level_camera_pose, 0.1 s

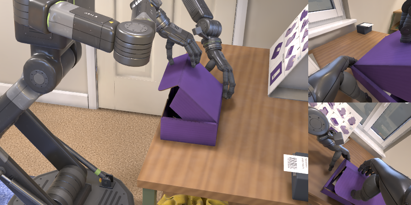R 110 717 1497, 11 99 -2, 98 -11 -18, 59, tips 15 10 125, 21 84 126, 4 83 125, -13 84 122, -28 86 109. L 217 846 1547, -33 87 -38, -76 0 65, 96, tips 15 12 123, 21 -106 124, 4 -106 126, -12 -107 122, -28 -103 103. Base. Camera 1662, 1 50 86, 100 -2 0
R527679624511599498598489482059t500500500i500500500m500500500r500500500l500500500 L554711637467587462424500565096t500500500i500500500m500500500r500500500l500500500 B500500500

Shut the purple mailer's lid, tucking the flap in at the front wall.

R528681623518598497597481483063t500498500i500503500m500503500r500503500l501501501 Lt500499501i500499500l500499500
